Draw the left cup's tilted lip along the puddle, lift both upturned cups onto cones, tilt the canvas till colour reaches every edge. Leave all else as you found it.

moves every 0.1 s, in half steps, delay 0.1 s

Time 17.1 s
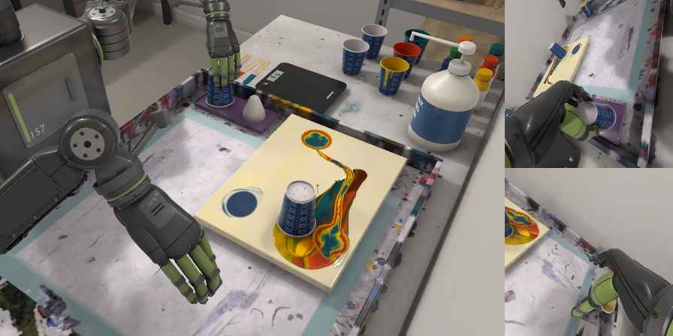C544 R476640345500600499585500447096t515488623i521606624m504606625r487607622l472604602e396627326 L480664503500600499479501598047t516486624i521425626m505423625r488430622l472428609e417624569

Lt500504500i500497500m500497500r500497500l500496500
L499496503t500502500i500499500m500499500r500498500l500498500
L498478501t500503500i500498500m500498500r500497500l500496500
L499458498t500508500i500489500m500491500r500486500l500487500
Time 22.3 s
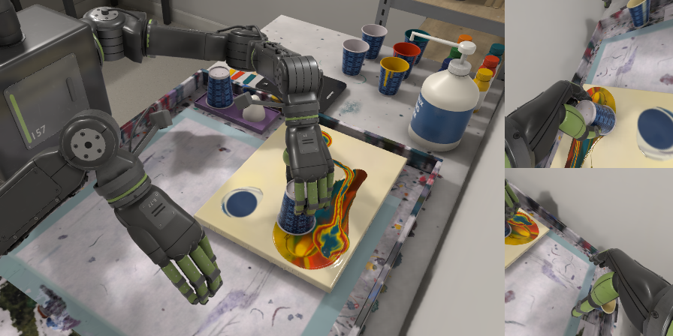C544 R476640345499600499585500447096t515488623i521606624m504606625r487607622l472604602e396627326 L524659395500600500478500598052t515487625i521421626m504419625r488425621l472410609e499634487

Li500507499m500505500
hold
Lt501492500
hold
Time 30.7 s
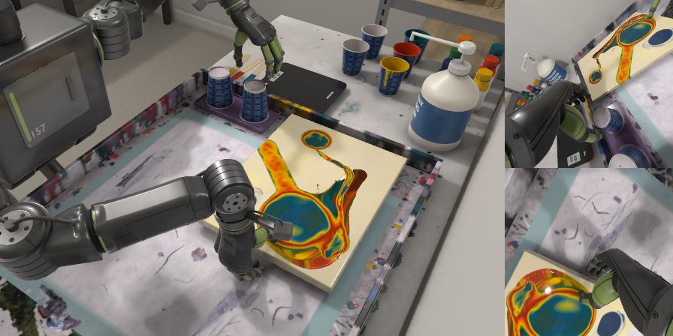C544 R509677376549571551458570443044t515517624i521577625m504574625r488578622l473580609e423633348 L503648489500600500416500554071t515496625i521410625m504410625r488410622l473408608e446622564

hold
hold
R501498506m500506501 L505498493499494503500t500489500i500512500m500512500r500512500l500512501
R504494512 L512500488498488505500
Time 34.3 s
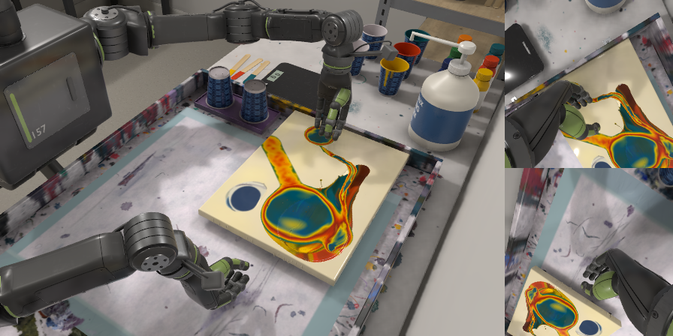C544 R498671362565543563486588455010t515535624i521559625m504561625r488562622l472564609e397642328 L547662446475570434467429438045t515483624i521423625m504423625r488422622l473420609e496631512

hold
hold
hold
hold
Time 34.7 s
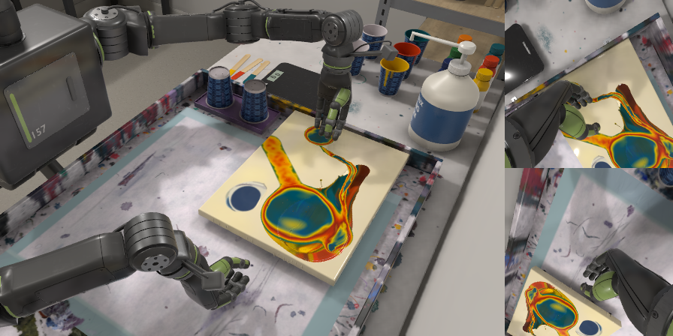C544 R498671362565543563486588455013t515533624i521560625m504561625r488562622l472564609e397642328 L547661446475571434466429438045t515483624i521423625m504423625r488422622l473420609e496631512

R504498509496502506500t500487500i500513500m500512500r500512500l501510500
R514498520495502512500t500484500i500517500m500515500l500512500
R524498531492502515500m500514500l500512500
R527500536490504521500i500507500r500507499l500508500
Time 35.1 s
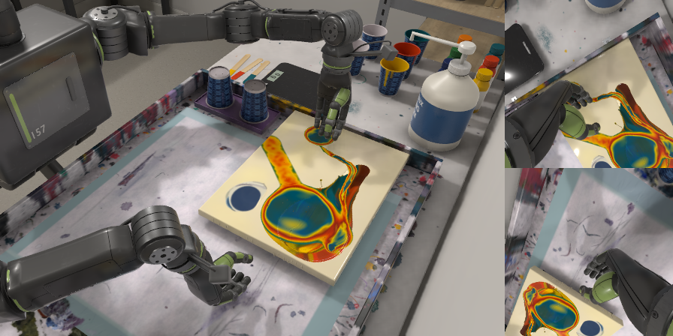C544 R499671364563547561482586453031t515524624i521570625m504570625r488570622l473571610e401641330 L547661446475571434466429438045t515483624i521423625m504423625r488422622l473420609e496631512

R528500540490504521500
R527500538490504521500
R524502535491502518500r500501500
R520502532492502515500
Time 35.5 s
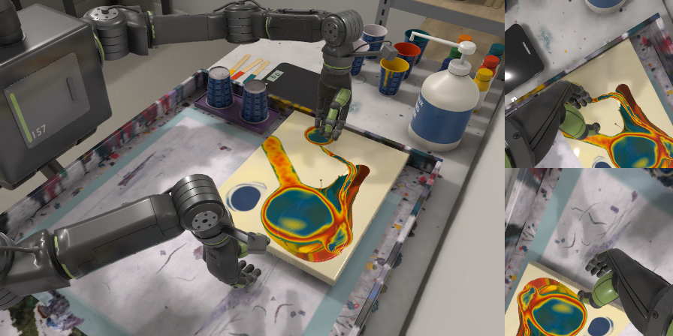C544 R506673372557561556468578447045t515517624i521577625m504577625r488577621l473579610e415635339 L547662446475571434466429438045t515483624i521423625m504423625r488422622l473420609e496631512

R518506527495502512500
R516508523495502509500
R513510522496502506500
R511508522497500504500
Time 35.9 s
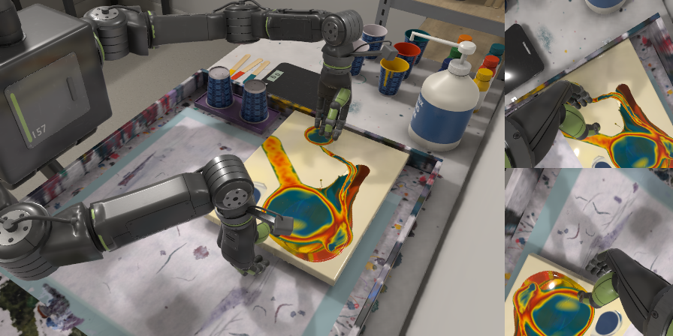C544 R511675378551569552459572444045t515517624i521577625m504577625r488577621l473579610e423632349 L547662446475571434466429438045t515483624i521423625m504423625r488422622l473420609e496631512

R511504522
R510500520t500505500i500496500m500495500r500495500l500497500
R509498518501500497500
R507494514502500495500i500501500r500501500
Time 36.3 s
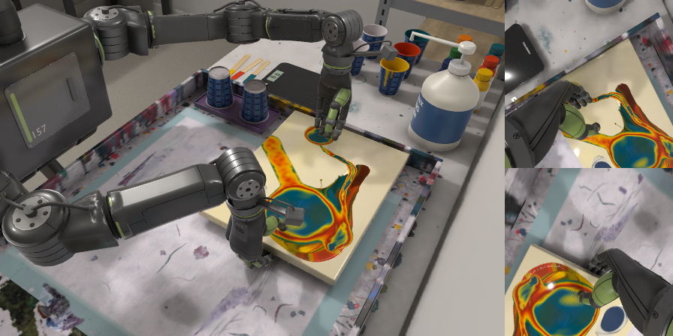C544 R514676383550570551458571443044t515518624i521577625m504577625r487577622l473579610e427632354 L547661446475571434466429438045t515483624i521423625m504423625r488422622l473420609e496631512

R502490513507498488500t500504500i500501500m500501500r500502500l500502500
R497488508510498479500t500502500i500498500m500499500r500499500
R493488499510498479500t501511498i500492499m500497499r500498500 L496496500
R493486499512498479500t502521494i500486498m500493498r500497500
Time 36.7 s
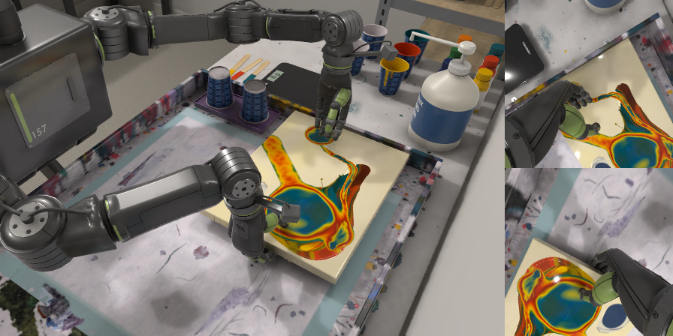C544 R515675385555564554465576446038t515523624i521577625m504574625r487576622l473582609e425634351 L547661446475570434466429438045t515483624i521423625m504423625r488422622l473420609e496631512

R494488501511496477500t502527491i500483497m500492498r500496499
R494490501509496478500t501519493
R494490501509498482500t500509497i499488497m500493499
R496492500507498488500t499502500i499488497m500494499r500499500
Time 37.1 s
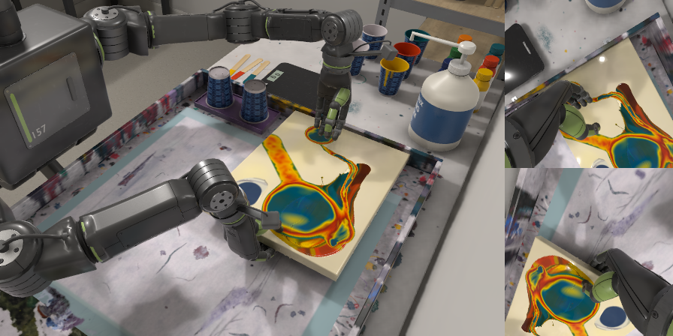C544 R514673385563549560480585451014t517540620i521571625m504568624r487572621l473581610e418639343 L546661446475571434466429438045t515483624i521423625m504423625r488422622l473420609e496631512

R496492502503498492500t499509497i499483496m501492498r500498500
Rt500512496
R498494501t500516494i500483496m501492498r500498500
Rt500517494r500498500
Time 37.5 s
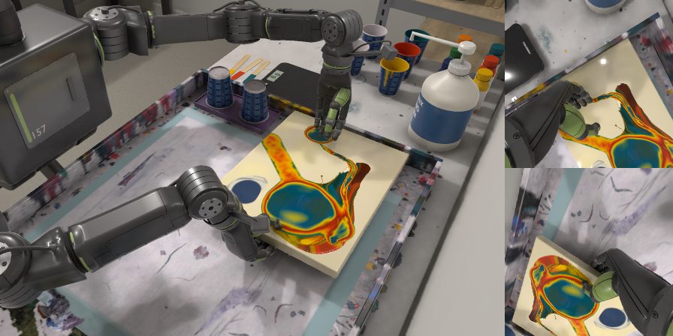C544 R513672385565543562486588454013t517539621i520568625m504566624r488570621l473581610e416641341 L547661446475571434466429438045t515483624i521423625m504423625r488422622l473420609e496631512

R498494501500500500500i500482495r500498500
Rt500516493m500491497r500498500
Rr500498500
hold
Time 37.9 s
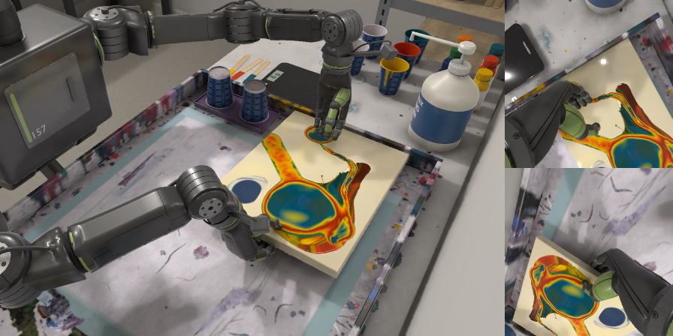C544 R513671385565543562486588455013t517540621i521569625m504566625r488567621l473581610e415640341 L547661446475571434466429438045t515483624i521423625m504423625r488422622l473420609e496631512

R497498499
R491498491r500498500
R484496477
R473496460
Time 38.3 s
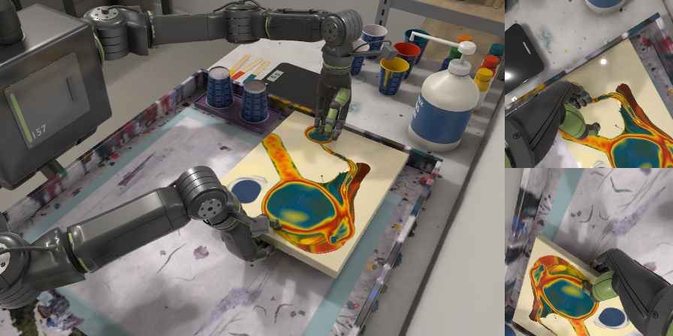C544 R513671385565543563486588455012t517539621i521568625m504565625r488566621l473581610e415641341 L547661446475570434467429438045t515483624i521423625m504423625r488422622l473420609e496631512

R466496450t499516493r500498500
R462496445
R462498445
R465498446
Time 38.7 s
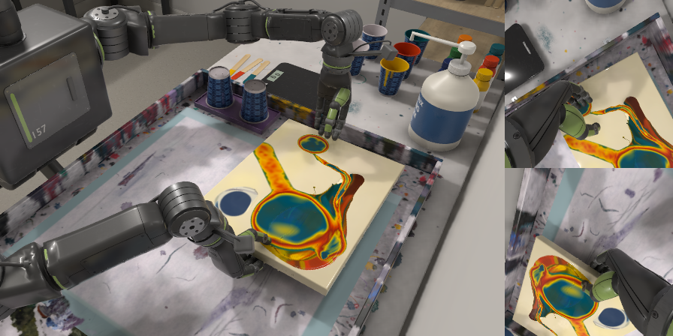C544 R507671375565543562486588455012t517539621i521568625m504565625r488564621l473581610e407641334 L546661446475571434466429438045t515483624i521423625m504423625r488422622l473420609e496631512

R466496450
R471496459
R479498470
R488498486
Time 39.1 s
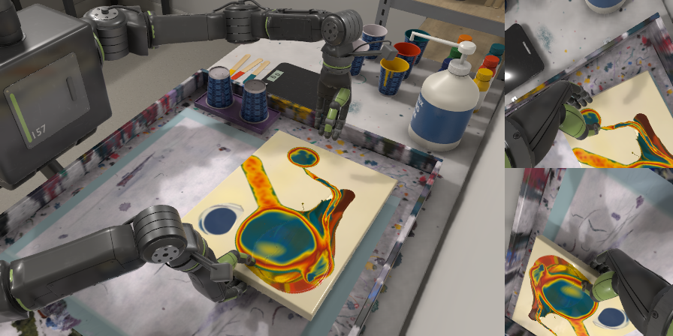C544 R500671364565543563486588455012t517539621i521568625m504565625r488564621l473581610e399641329 L547661446475571434466429438045t515483624i521423625m504423625r488422622l473420609e496631512

hold
R497496499
hold
L499498498
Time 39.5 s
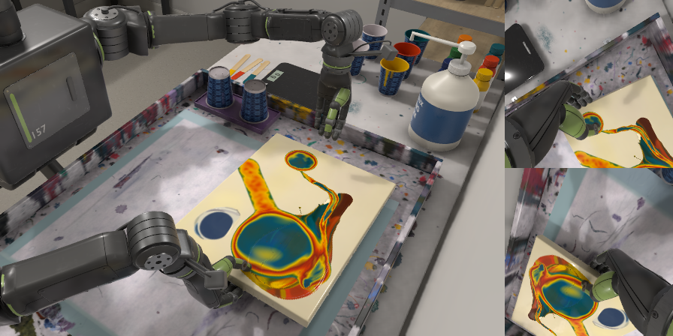C544 R499671362565543563486588455012t517539621i521568625m504565625r488564621l473581610e398642328 L547661446475571434466429438045t515483624i521423625m504423625r488422622l473420609e496631512

L508502494
L515512490500504500500
Rt498516494m500491496r500498500 L511532490
L501548493
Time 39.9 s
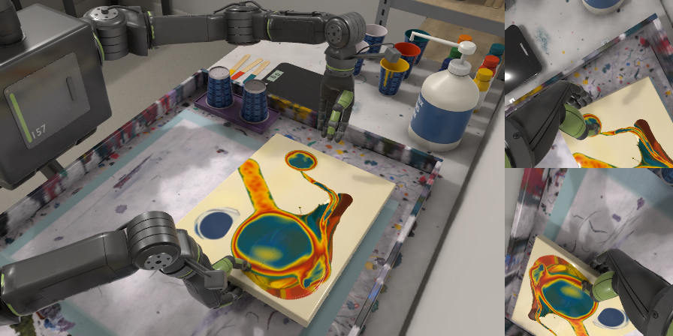C544 R499671362565543563486588455012t517539621i521568625m504565625r488564621l473581610e398642328 L549663445474570434466429438045t515483624i521423625m504423625r488422622l473420609e496631509

L496544495
L496534497
L496524497
L496520497
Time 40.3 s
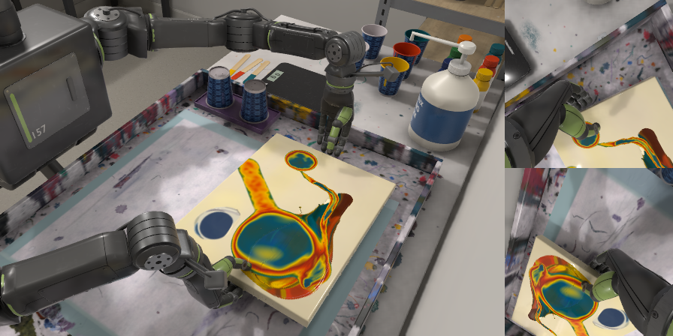C544 R499671362565543563486588455013t516538622i521567625m504565625r487564621l473581610e398641328 L549673444474570434465429438045t515483624i521423625m504423625r488422622l473420609e496635509

L497516499
L496514500
L497506499
L497500499
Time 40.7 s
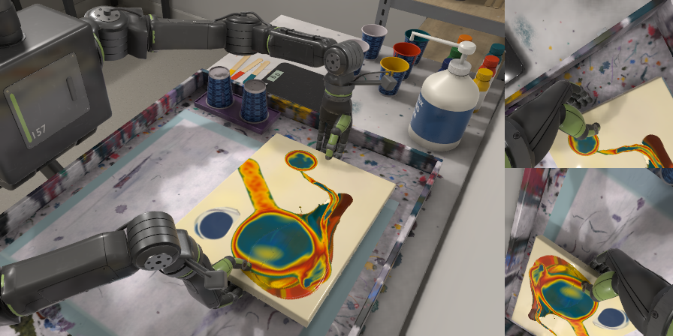C544 R499671362565543563486588455013t516538622i521567625m504565625r487564621l473581610e398641328 L549677444474570434465429438045t515483624i521423625m504423625r488422622l473420609e496637510

hold
Lm500499501
L497498499
L495492494
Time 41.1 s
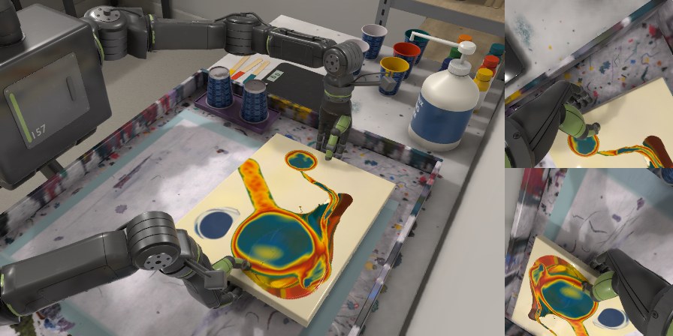C544 R499671362565543563486588455013t516538622i521567625m504565625r487564621l473581610e398642328 L549677444474571434465430438044t515483624i521423625m504424625r488422622l473420609e496637510

L489488487m500498500
L488490484m500499500
L485494483t500495500i500505500m500506500r500505500l500506500
L486494485496500500500m500502500r500502500
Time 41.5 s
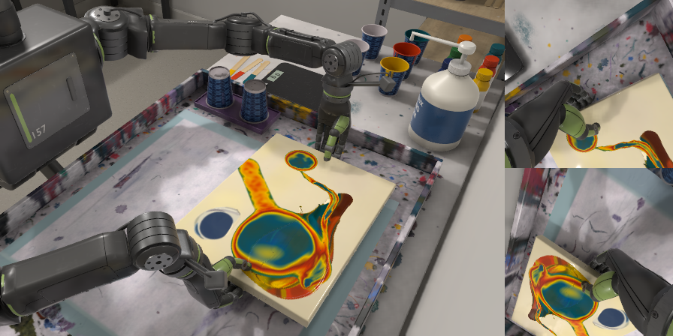C544 R499671362565543563486588455013t516538622i521567625m504565625r487564621l473581610e398642328 L548676442474571434465429438045t515483624i521423625m504422626r488422622l473420609e496637509

L488492488488502499500t500495500i499500500m500501500r500501500l500506500
L491488495482502500500t500496500i500499500m500498499l500501500
L494486501479502502500t501494499i500505499m500504499r500502499
L496486502476502501500t501484496i500513498m500508498
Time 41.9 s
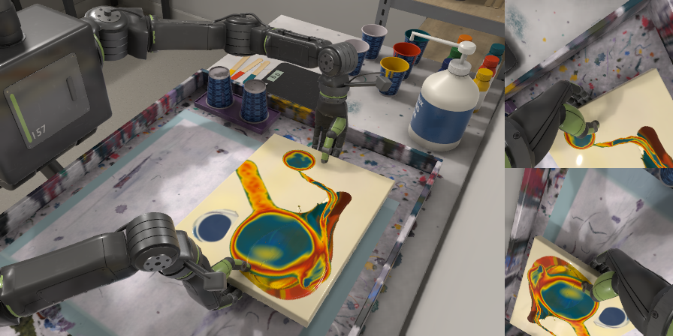C544 R499671362565543562485588454013t516538622i521567625m504565625r487564622l473581610e397641328 L546676440473566430465425444040t515478625i521422626m504423626r487422622l473424609e495638512

Rt500518492i500484495r500497499 L496486500476502501500t502475492i499519497m500511498r500504499l500503500
L494486501476504501500t502476491i499517496m500509497r500504500
L494488501476504501500t501485495i500513497m500508499e490504525
L496490502480502501500t500497500i500510498m500505499l500503500
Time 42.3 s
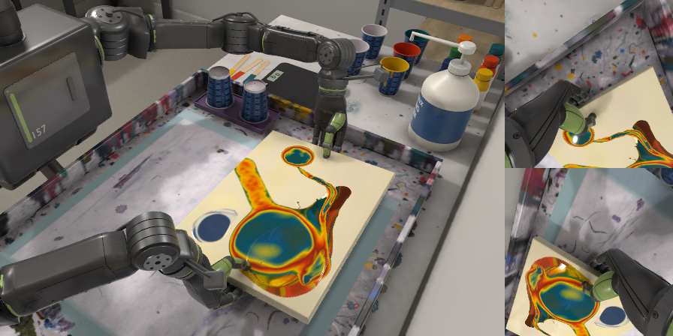C544 R499671362565543563486588455014t516537622i521567625m504565625r487564622l473581610e397642328 L545673440471552420465416458016t516462620i521430625m504431624r487426621l473425609e493641517

L496490502487500500500t499501501r500502500
L496490500493500499500t500492497i499515496m501507498r500503500
R498496501498500501500 L496490497t501485494i500516496r500503500l500502500
R498494501 L496490497t501481492i500516495m500508498r500503499
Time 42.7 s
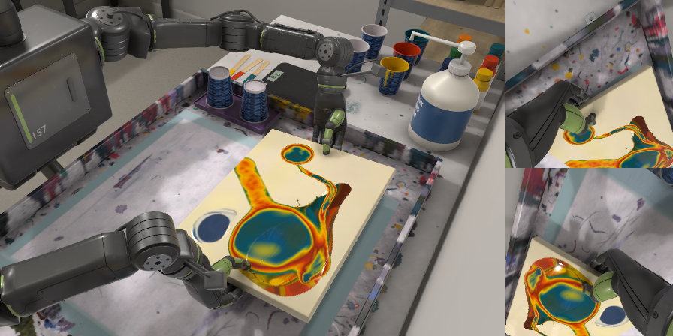C544 R499671362565543563486588455014t515537622i521567625m504565625r487565622l473581610e397642328 L545672440470543415465412468015t516463621i521432625m504433624r487429621l473428609e491641521

R498490501 L497488499t501482493i500516495m500508498r500503499
R496482502 L496480500t501484494i499518495r500503500l500502500
R496472502 L496472500
R498460501 L495460498m500509497
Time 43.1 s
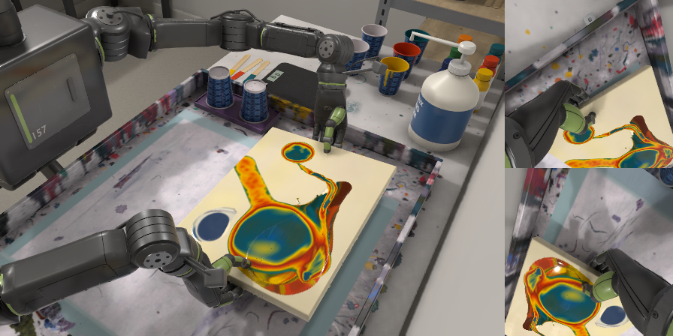C544 R499669362565543562486588454014t515537622i521567625m504565625r487565622l473581610e398641328 L545670440470543415465412468013t516461621i521432625m504433625r487432621l473429609e491640521

R498454501 L496454497r500503499
R498458501 L496458497
R496468502 L496466497
R498480501 L496480497
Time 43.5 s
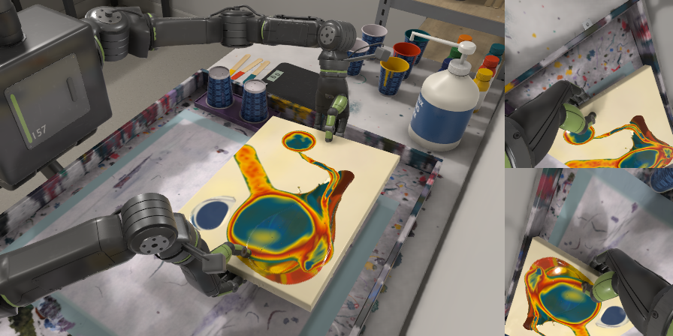C544 R499661362565543562486588454014t516537622i521567625m504565625r487565622l473581610e399637328 L545661440470543415465412468013t517461621i521432625m503434625r487433621l473430609e492638520

hold
hold
Rt502519492
L495494498
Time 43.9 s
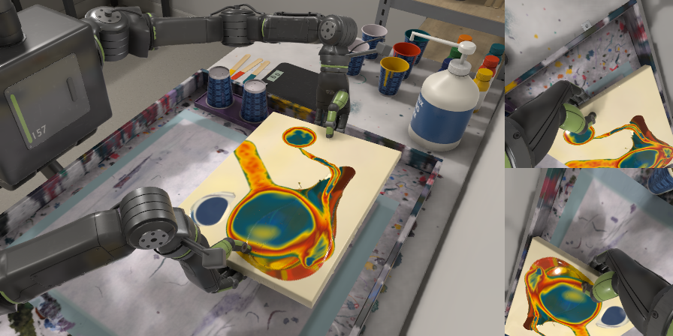C544 R499659362565543562486588454014t515537622i521567625m504565625r487565622l473581610e399636328 L545659440470543415465412469013t517461621i521432625m503434625r487433621l473430609e492637519

R496500497504498503500 L490486498504498500500
R496500493509496505500 L483478497510496502500t499484493
R496504487514492506500 L474466493517494507500
R496506482520490508500 L466454490522492509500
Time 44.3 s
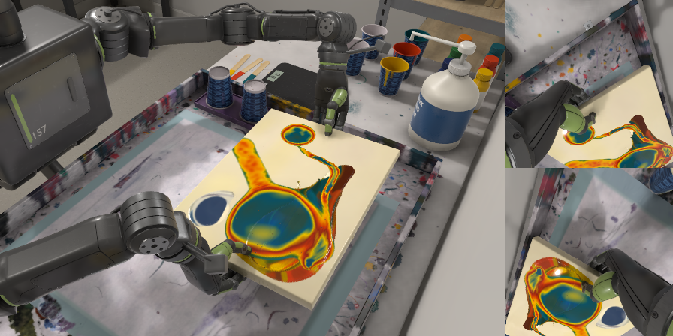C544 R499659361564541565485589458014t516537622i521567625m504565625r487564622l473581610e399636328 L543657440471545415466413465013t517461621i521432625m503434625r487434621l473430609e493636519

R497506479522488509500 L461446488526488507500
R495506480523486511500 L460444486527488509500
R495508485525488510500e517502512 L462444485527488509500e515454457
R493510486525488510500e524508517 L461444484527488509500e511440459
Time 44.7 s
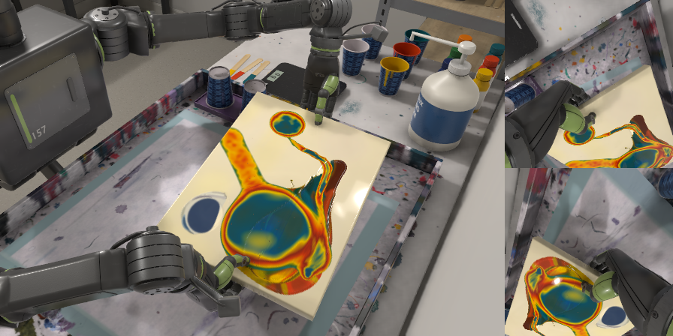C544 R498661357555533577482594472014t517537622i522567625m504565625r487564622l473581610e401638330 L536648438474557422476418448013t516461621i521432625m503434625r487434621l473430609e495629514

R492508488523488511500e528508522 L463444483527490509500e507434456
R494506492521488510500 L467446483525490510500e503434456
R495504494514490506500 L473458486520492508500e501448462
R495502498511494504500 L479470490513494505500e498462474
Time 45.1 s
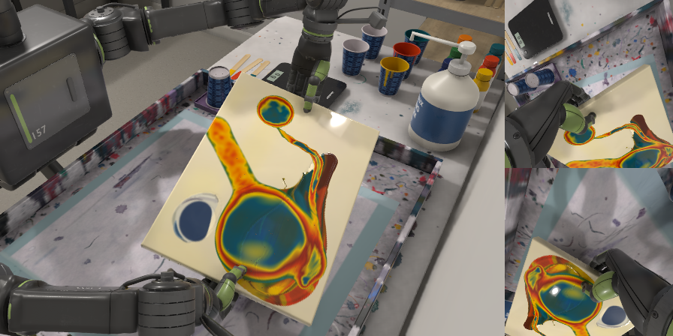C544 R497663355546522586477597488014t517537622i522567625m504565625r487564622l473581610e406640333 L529637435476569432487428432013t516461621i521432625m503434625r487434621l473430609e497616506

L488484495507498501500
hold
R496496502498500501500
hold
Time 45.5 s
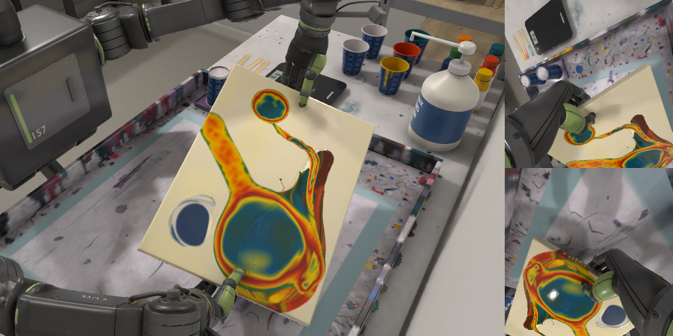C544 R496663354543517589475597493014t517537622i522567625m504565625r487564622l473581610e408640335 L527633434476572435490432428013t516461621i521432625m503434625r487434621l473430609e496611503

R498492501 L496498502t499485494m501509496l500501500
R495476503492500502500 L495496507496500500500
R491456504486500503500 L494494514489500501500
R484428508479500503500 L489492523482502504500e492510542
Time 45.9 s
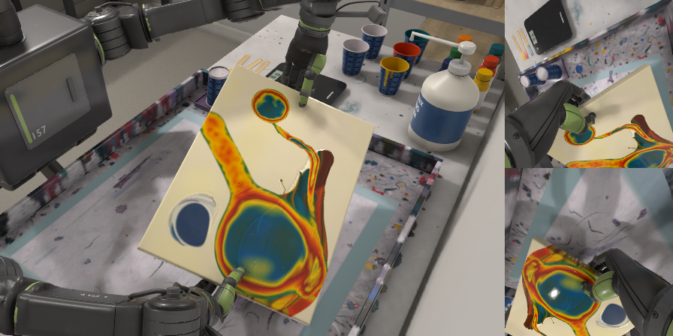C544 R496661354543519588475596491014t517537622i522567625m504565625r487564622l473581610e408639334 L527633435476571434491430429013t516461621i521432625m504434625r487434621l473430609e496612504

R481408512474500506500 L487492529476502505500e491514549
R481396516470500508500 L487492529473502504500e485520556
R480394519470500508500 L488494526471502505500
R481396520470500506500 L486494522471502505500
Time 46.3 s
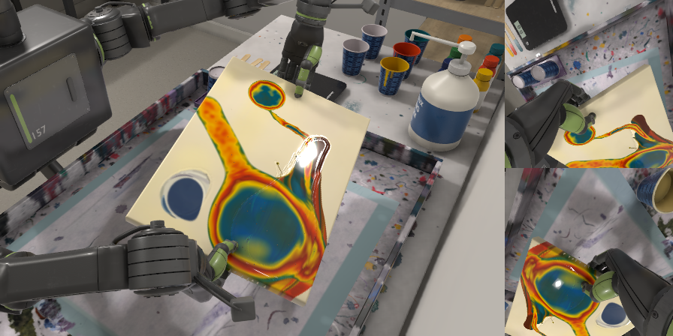C544 R493644356543536583471592475014t517537622i522567625m504565625r487564622l473581610e407627333 L525632440473557423493419442013t515462621i521432625m504434625r487434621l473430609e494615515

R483400524470500506500e511414523 L485500519471502505500
R482402527470500506500t500518493i499484495m501491496r501496499e508400530 L485504514471502505500
R482406531470500506500e501392538 L484508512471502505500
R483414533470500506500e498398546 L482512509471502505500
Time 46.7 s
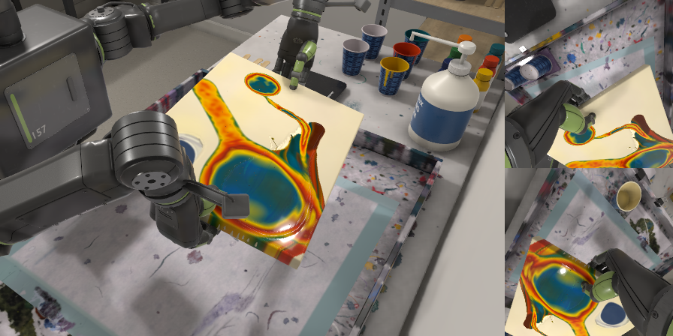C544 R489624360541555572467583455014t517537622i522567625m504565625r487564622l473581610e409608336 L523632444470537412496408462013t515462621i521432625m504434625r487434621l473431609e489621527

R484422535470500506500e502408555 L483516506471502505500
R485430537470502506500e503416561 L481522503473502504500
R485436538470502506500e503422565 L482528500473502504500
R485442543470500506500e503428570 L481532498471502505500
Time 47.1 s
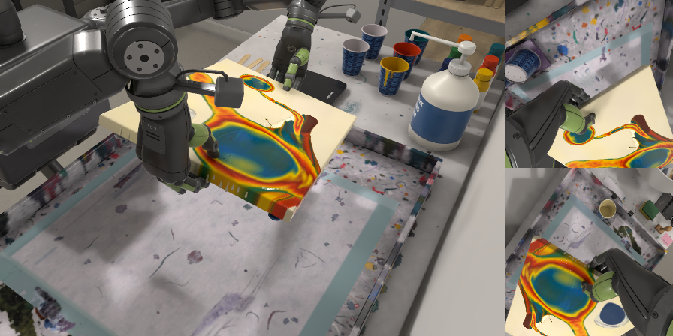C544 R486608366539572557463570438014t517537622i521567625m504565625r488564622l473581610e408588347 L519636446468516406500401483013t515462621i521432625m504434625r487434621l473431609e483627537

R485448546470500506500e502434577 L479536495471502505500
R485454547470502506500e502442581 L479540493471502505500
R486458549470502506500e507454581 L478540491471504505500
R489460550470500508500e510466580 L479536490473502504500
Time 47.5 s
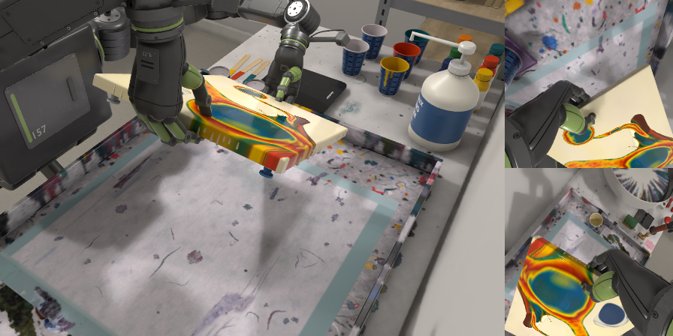C544 R483596376536586537459550424014t517537622i521567625m504565625r488564622l473581610e407571366 L515644445467490406506401509013t515462621i521432625m504434625r487434621l473431609e476631545

R490466547472500507500e509470582 L480534487475502503500
R491474540476502505500e502476577 L483526488479502503500
R490480529484500503500e501482560 L487516491486500503500
R494488514492500502500e501492533 L490504494
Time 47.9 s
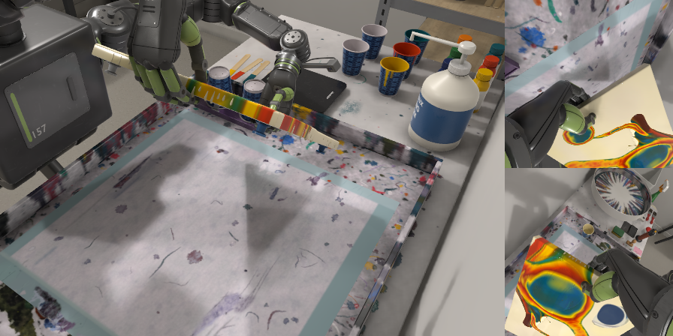C544 R481590384533592521457535417014t517537622i521567625m504565625r488564622l473581610e408566378 L512651444467473410509404525014t515462621i521432625m504434625r487434621l473431609e475633546

Re503498514 L494498496499500498500
R496500497498500501500 Lt501484494i500518494r501501500l499501500
hold
R496498502
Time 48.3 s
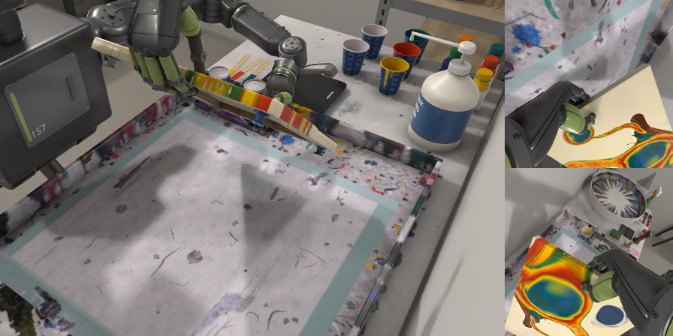C544 R481589385532593518457532416014t517537622i521567625m504565625r488564622l473581610e407564382 L511652443467470411509405529014t515462622i521433625m504434625r487434621l473431609e475633546

hold
Li499517494l501501500
L496494497
hold
